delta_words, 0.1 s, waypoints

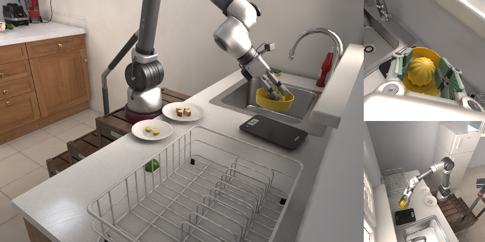R 337 317 842, 74 67 -3, -4 0 -100, 63. Camera 518, 3 48 88, 100 -6 0

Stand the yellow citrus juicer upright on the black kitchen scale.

R right 40 down 20 away 30 ccw 1 close 5
